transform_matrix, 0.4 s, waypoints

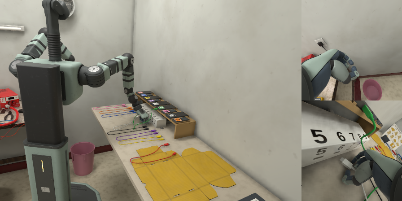R 306 -498 -1, 9 -7 -99, -59 -81 0, 16, tips 14 19 91, 14 60 91, 5 37 62, -8 33 55. L 596 134 201, 41 -29 -87, -57 -82 0, 1, tips 15 -30 90, 15 -49 91, 6 -36 62, -8 -34 55. Base. Camera -1002 -581 647, 94 4 -33, 7 -99 8
right matrix: 0.803 -0.589 0.093 0.306 -0.585 -0.808 -0.070 -0.498 0.116 0.002 -0.993 -0.001; gripper: 0.016; thumb: 0.014 0.019 0.091; index: 0.014 0.060 0.091; middle: 0.005 0.037 0.062; ring: -0.008 0.033 0.055
left matrix: 0.709 -0.575 0.408 0.596 -0.498 -0.818 -0.287 0.134 0.499 0.000 -0.867 0.201; gripper: 0.001; thumb: 0.015 -0.030 0.090; index: 0.015 -0.049 0.091; middle: 0.006 -0.036 0.062; ring: -0.008 -0.034 0.055
base: 0.000 0.000 0.000

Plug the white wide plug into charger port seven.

right matrix: 0.800 -0.592 0.094 0.306 -0.588 -0.806 -0.071 -0.498 0.117 0.001 -0.993 -0.004; gripper: 0.010; thumb: 0.014 0.024 0.090; index: 0.014 0.055 0.091; middle: 0.005 0.037 0.063; ring: -0.008 0.034 0.055
left matrix: 0.709 -0.575 0.408 0.596 -0.498 -0.818 -0.288 0.134 0.499 0.001 -0.867 0.201; gripper: 0.000; thumb: 0.015 -0.029 0.090; index: 0.015 -0.049 0.092; ring: -0.008 -0.033 0.055
